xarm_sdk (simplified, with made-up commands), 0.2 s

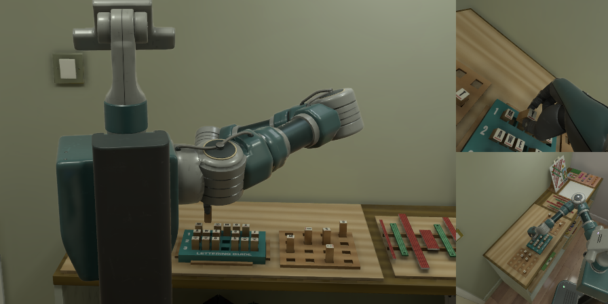R 526 -218 106, 0 -1 -100, 97 -24 1, 5, tips 15 32 124, 16 59 125, 6 44 63, -10 42 56, -22 42 51. Base. Camera -1240 45 830, 94 -17 -31, -17 -98 0
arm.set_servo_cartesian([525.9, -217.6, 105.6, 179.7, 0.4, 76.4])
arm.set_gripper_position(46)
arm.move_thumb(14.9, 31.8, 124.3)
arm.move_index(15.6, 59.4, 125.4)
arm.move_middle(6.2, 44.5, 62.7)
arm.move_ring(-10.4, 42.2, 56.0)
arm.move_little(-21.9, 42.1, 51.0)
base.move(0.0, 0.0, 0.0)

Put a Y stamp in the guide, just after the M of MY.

arm.set_servo_cartesian([525.6, -217.6, 87.0, 180.2, 0.6, 76.0])
arm.set_gripper_position(0)
arm.move_thumb(15.8, 45.9, 119.8)
arm.move_index(17.4, 46.1, 120.6)
arm.move_middle(6.1, 44.4, 63.4)
arm.move_ring(-10.6, 42.4, 55.6)
arm.move_little(-21.3, 41.4, 51.2)
base.move(0.0, 0.1, 0.0)
